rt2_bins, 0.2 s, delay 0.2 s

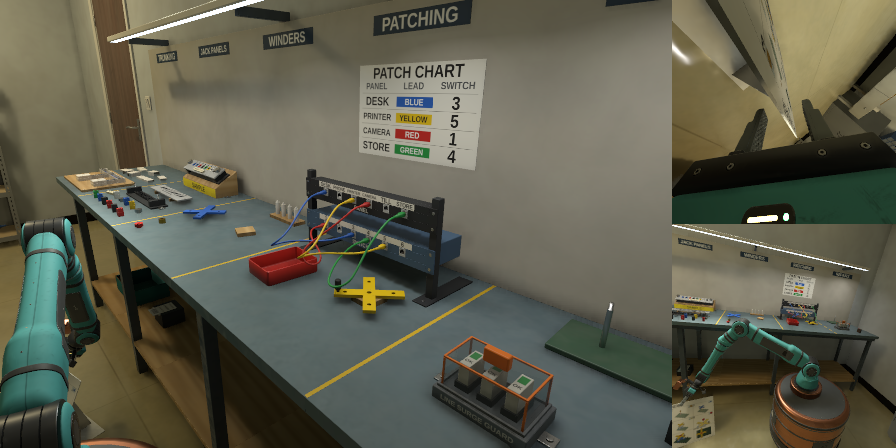R 783 591 260, -2 75 -66, -75 43 50, 49. Base. Camera -508 -619 1284, 95 7 -31, 7 -100 0

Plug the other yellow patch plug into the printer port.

0 128 128 128 128 128 128 233 128 128 128
